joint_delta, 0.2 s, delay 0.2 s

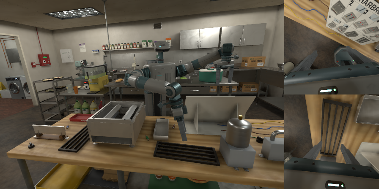R joints 95 28 -101 58 -75 73 -29, 809 -217 122, 13 20 -97, -85 53 0, 81. L joints 129 51 -113 106 -65 92 -124, 547 320 310, 0 0 -100, 10 -99 0, 128. Torso joints 654. Base. Camera 1390 -622 553, -92 28 -27, 31 95 -6

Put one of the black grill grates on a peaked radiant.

R487498499495493481509500 B500500500
